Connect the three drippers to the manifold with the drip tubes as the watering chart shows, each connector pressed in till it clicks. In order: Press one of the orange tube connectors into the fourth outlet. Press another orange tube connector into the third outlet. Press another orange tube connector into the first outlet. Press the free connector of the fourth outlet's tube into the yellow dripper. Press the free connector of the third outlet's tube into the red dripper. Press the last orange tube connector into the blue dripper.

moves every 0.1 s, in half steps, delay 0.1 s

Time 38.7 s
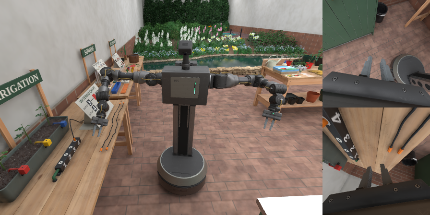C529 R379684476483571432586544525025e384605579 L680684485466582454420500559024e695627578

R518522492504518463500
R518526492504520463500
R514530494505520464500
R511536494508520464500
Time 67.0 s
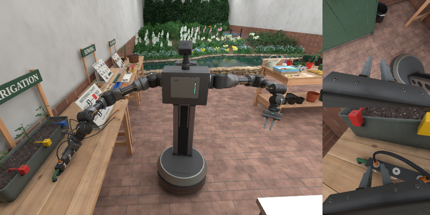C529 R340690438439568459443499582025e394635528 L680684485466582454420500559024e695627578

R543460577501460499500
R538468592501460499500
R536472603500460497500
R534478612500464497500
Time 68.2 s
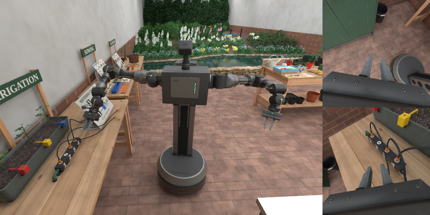C529 R358678488470568433408499540025e386603590 L680684485466582454420500559024e695627578

R500500500
hold
R500496500 L500498500
R500490500e500498503 L500490500e500490500
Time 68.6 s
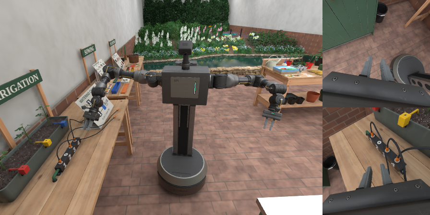C529 R358678488471568433408499539025e386603590 L680684485466582454420500559024e695627578

R500480500e500486503 L500480500e500478500
R500468500e499472501 L500468500e500466500
R500460500e500458500 L500460500e500458500
R500450500e501454501 L500450500e500454500
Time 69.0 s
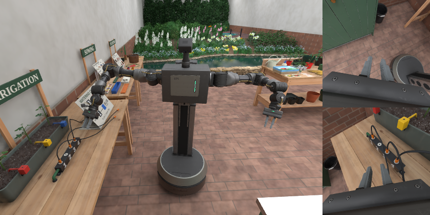C529 R357671488471568433408499539025e386598591 L680678485466582454420500559024e695621578

R500450500e500456503 L500450500e500456500
R500450500e500456503 L500450500e500454500
R500452500e500452500 L500452500e500452500
R500452500e500452500 L500452500e500452500
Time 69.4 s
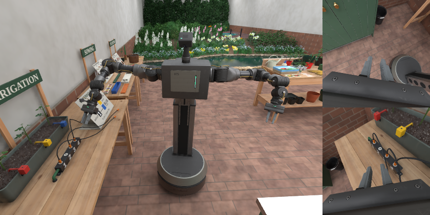C529 R358663488471568433408499539025e386591591 L680669485466582454420500559024e695614578

R500454500e500454500 L500454500e500454500
R500454500e500454500 L500454500e500454500
R500454500e500452500 L500452500e500454500
R500452500e500452500 L500452500e500454500
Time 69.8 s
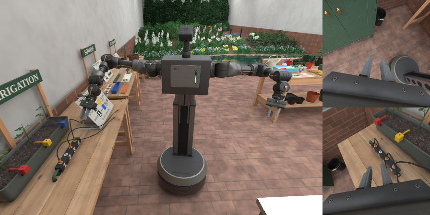C529 R358653488471568433408499539025e386582591 L680660485466582454420500559024e695604578

R500456500e500456500 L500456500e500456500
R500454500e500456500 L500456500e500456500
R500454500e500456500 L500456500e500456500
R500454500e500456500 L500456500e500454500
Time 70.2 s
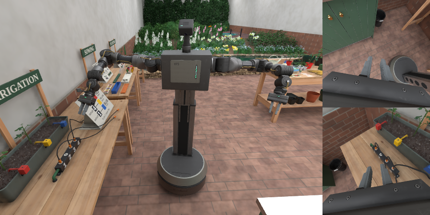C529 R358644488471568433408499539025e386572591 L680650485466582454420500559024e695595578

R500456500e500456500 L500456500e500454500
R500456500e500454500 L500456500e500454500
R500456500e500454500 L500456500e500456500
R500456500e500456500 L500456500e500456500
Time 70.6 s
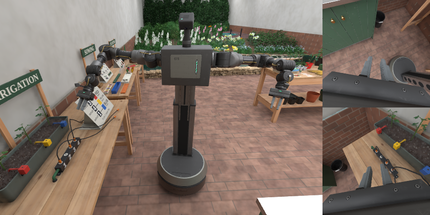C529 R358635488471568433408499539025e386563591 L680642485466582454420500559024e695586578

R500456500e500456500 L500456500e500458500
R500460500e500458500 L500458500e500458500
R500466500e500460497 L500466500e499460501
R500476500e498466496 L500476500e499468501
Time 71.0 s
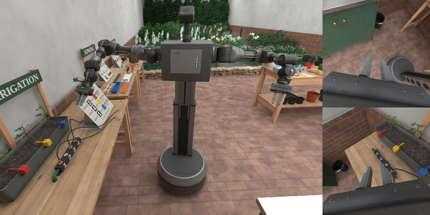C529 R358626488471568433408499539025e386554591 L680633485466582454420500559024e695578578

R500486500 L500488500e499482501
R500496500
hold
hold
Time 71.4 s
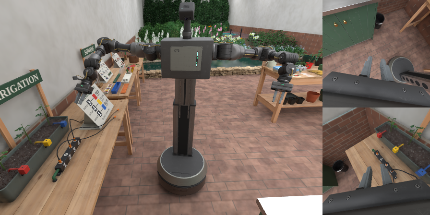C529 R358624488471568433408499539025e386550591 L680631485466582454420500559024e695573578

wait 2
B500500496
B500500487
B500500474
R497500503 L499498499 B500500461
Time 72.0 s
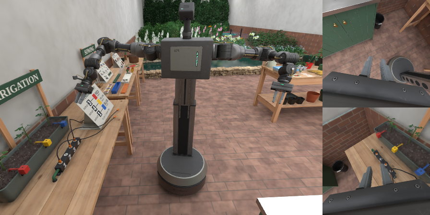C529 R356624490470568434409499541025e386550593 L679631483465582454420500561024e695573576

B500500450
R496500504 B500500440
L499500499 B500500433
R500500503500502500500 L499500499 B500500429
